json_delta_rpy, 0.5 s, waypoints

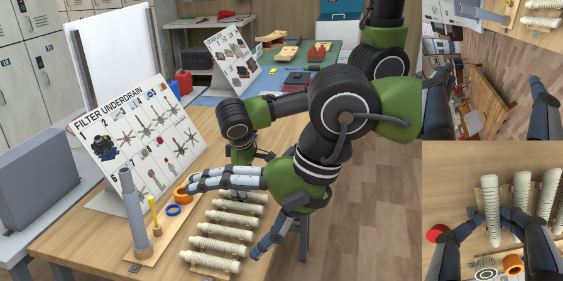R 396 -140 28, 2 15 -99, 16 98 15, 25, tips 0 -24 145, 12 19 146, -12 18 146. L 356 224 246, 83 1 -56, -56 0 -83, 126, tips 0 75 145, 12 -74 147, -12 -74 147. Base. Camera 257 630 590, 24 -86 -45, -97 -22 -10

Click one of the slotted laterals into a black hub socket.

{"right": {"position": {"x": -6.5, "y": -21.7, "z": 27.8}, "rotation": {"roll": 0.1, "pitch": -0.1, "yaw": -0.5}, "grip": 0.03, "thumb": {"thumb_x": 0.0, "thumb_y": 25.3, "thumb_z": -10.7}, "index": {"index_x": 0.0, "index_y": -18.9, "index_z": -7.3}, "middle": {"middle_x": 0.0, "middle_y": -17.5, "middle_z": -6.7}}, "left": {"position": {"x": -0.1, "y": -0.1, "z": 0.5}, "rotation": {"roll": 0.5, "pitch": 0.3, "yaw": -0.2}, "index": {"index_x": 0.0, "index_y": -0.1, "index_z": 0.0}, "middle": {"middle_x": 0.0, "middle_y": -0.1, "middle_z": 0.0}}, "base": {"forward": 0.7, "left": 0.4, "turn_left": 0.0}}
